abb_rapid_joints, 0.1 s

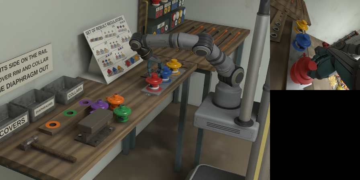R joints 118 -44 121 76 12 109 137, 418 116 92, 0 -1 -100, -71 -71 1, 28, tips 11 18 105, 21 59 106, 4 58 105. Torso joints 406. Base. Camera -254 1806 850, 38 -82 -42, -90 -43 4
MoveAbsJ [118.1,-44.0,120.6,75.6,12.4,108.9,137.2], vmax, fine, tool0;
g_MoveTo 27.7;
Set_thumb [11.4,18.1,104.6];
Set_index [20.8,58.7,105.5];
Set_middle [4.5,58.1,105.3];
Set_torso [405.6];
Set_base [0.0,0.0,0.0];

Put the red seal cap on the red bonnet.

MoveAbsJ [116.7,-42.8,120.7,77.2,10.4,106.6,134.2], vmax, fine, tool0;
g_MoveTo 30.2;
Set_thumb [11.4,16.1,104.6];
Set_index [20.8,60.1,105.5];
Set_middle [4.5,59.6,105.3];
Set_base [-0.1,0.0,0.0];
